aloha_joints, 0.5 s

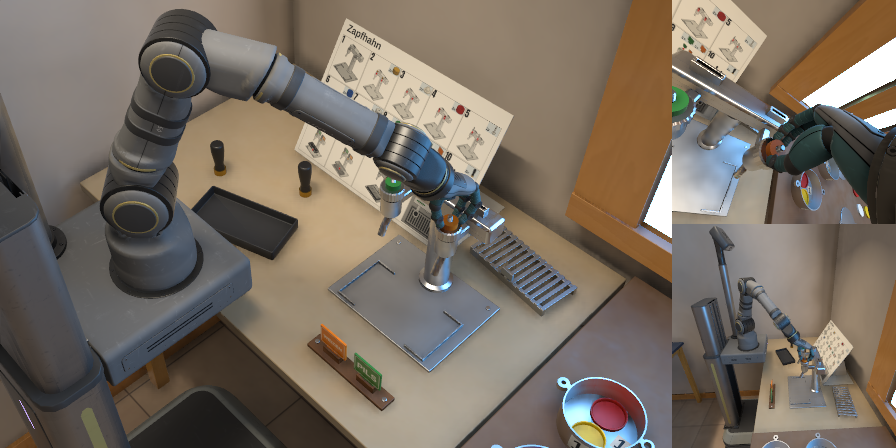R joints 43 13 -9 107 39 33 -60, 403 -314 272, 0 0 -100, 95 -32 0, 21, tips 12 21 105, 20 54 106, 5 55 106. Torso joints 578. Base. Camera -340 -810 1198, 48 48 -73, 72 -70 1
[0.744, 0.226, -0.154, 1.875, 0.689, 0.580, -1.054, 0.26, 0.012, 0.021, 0.105, 0.020, 0.054, 0.106, 0.005, 0.055, 0.106, 0.578, 0.000, 0.000, 0.000]

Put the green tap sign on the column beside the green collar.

[0.744, 0.226, -0.154, 1.874, 0.689, 0.580, -1.054, 0.41, 0.013, 0.017, 0.105, 0.020, 0.062, 0.106, 0.005, 0.062, 0.106, 0.578, 0.000, 0.000, 0.000]
